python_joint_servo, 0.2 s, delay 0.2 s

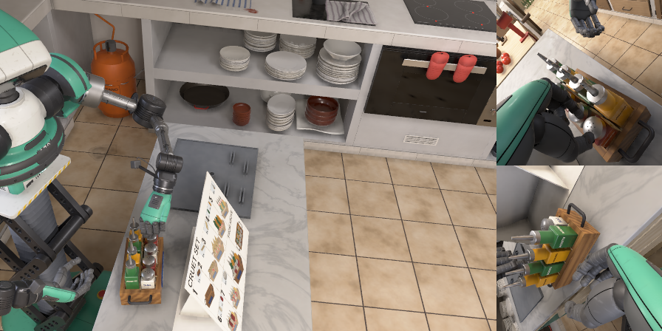R joints -51 67 22 125 121 -37 51, 322 -194 139, -2 100 -7, 68 -4 -74, 30, tips 15 24 125, 21 70 125, 4 69 125, -12 70 122, -28 72 109. L joints 58 34 -64 99 84 -69 -35, 430 1 132, 0 1 -100, -1 100 1, 12, tips 18 -28 123, 16 -66 125, 7 -43 70, -10 -41 62, -21 -40 56. Torso joints 353. Base. Camera 917 -818 1232, -19 73 -66, 94 32 9
right.servo_j([-0.886, 1.175, 0.386, 2.183, 2.117, -0.637, 0.888])
right.gripper.move(0.030)
right.move_thumb(0.015, 0.024, 0.125)
right.move_index(0.021, 0.070, 0.125)
right.move_middle(0.004, 0.069, 0.125)
right.move_ring(-0.012, 0.070, 0.122)
right.move_little(-0.028, 0.072, 0.109)
left.servo_j([1.020, 0.590, -1.109, 1.730, 1.464, -1.202, -0.611])
left.gripper.move(0.012)
left.move_thumb(0.018, -0.028, 0.123)
left.move_index(0.016, -0.066, 0.125)
left.move_middle(0.007, -0.043, 0.070)
left.move_ring(-0.010, -0.041, 0.062)
left.move_little(-0.021, -0.040, 0.056)
torso.move(0.353)
base.move(0.000, 0.000, 0.000)

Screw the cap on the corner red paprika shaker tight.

right.servo_j([-0.886, 1.175, 0.385, 2.183, 2.117, -0.637, 0.887])
right.move_thumb(0.015, 0.024, 0.124)
right.move_little(-0.028, 0.071, 0.109)
left.servo_j([1.034, 0.590, -1.101, 1.740, 1.473, -1.218, -0.597])
left.gripper.move(0.015)
left.move_thumb(0.016, -0.026, 0.124)
left.move_index(0.016, -0.068, 0.125)
left.move_middle(0.007, -0.044, 0.074)
left.move_ring(-0.010, -0.040, 0.066)
left.move_little(-0.022, -0.040, 0.059)
